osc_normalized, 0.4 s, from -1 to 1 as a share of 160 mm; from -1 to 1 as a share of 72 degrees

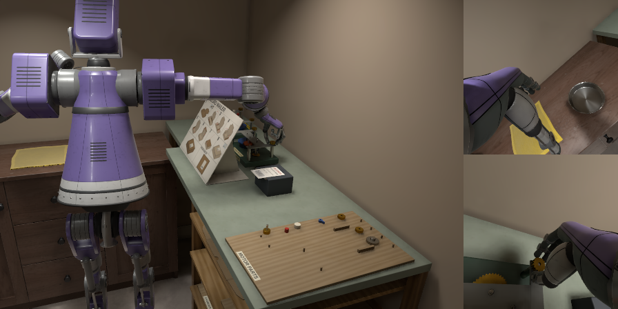R 294 -686 109, 0 0 -100, -21 -98 0, 25, tips 15 28 124, 25 68 126, 6 67 125, -10 42 58. L 496 175 245, 0 0 -100, -100 0 0, 96, tips 15 12 123, 21 -106 124, 4 -106 125, -13 -107 122. Base. Camera -1251 -187 725, 90 -18 -39, -18 -98 4

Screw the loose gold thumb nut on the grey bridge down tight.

[-0.008, 0.001, -0.001, 0.002, 0.001, 0.599, 0.45, 0.001, -0.008, 0.000, -0.008, -0.003, 0.000, 0.000, 0.001, 0.000, 0.000, -0.006, 0.042, 0.000, 0.000, 0.000, 0.000, 0.000, 0.000, -1.00, 0.000, 0.000, 0.000, 0.000, 0.000, 0.000, 0.000, 0.000, 0.000, 0.000, 0.000, 0.000, 0.000, 0.000, 0.000]
